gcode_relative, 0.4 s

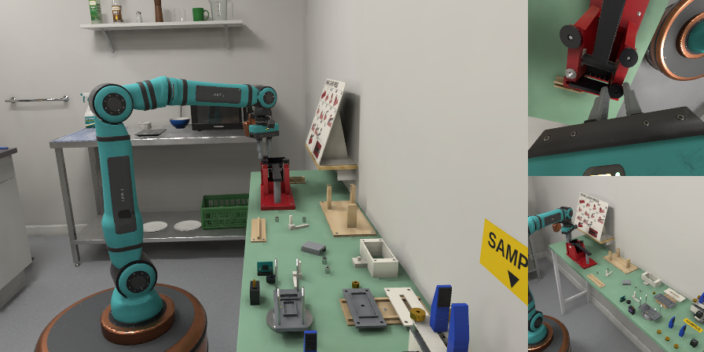R 481 345 145, 0 -1 -100, -74 -67 0, 25. Camera 761 -1204 490, -17 95 -26, 98 17 -3

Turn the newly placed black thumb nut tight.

G91 G1 X-0.5 Y-0.5 Z-0.1 A0.1 B0.3 C-44.7 S0.0
